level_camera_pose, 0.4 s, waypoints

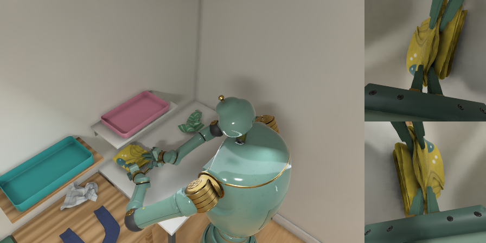R -210 1267 1087, -86 38 36, -29 -92 26, 9. L -280 1263 1011, -45 36 82, 28 93 -26, 10. Base. Camera 2106, 1 67 74, 100 -1 0
R447817522414538536471408526009 L430816503455536582528593474010 B500500500

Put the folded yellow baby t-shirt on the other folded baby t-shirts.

R466808506414538536471408527026 L448806487455536582527593475026
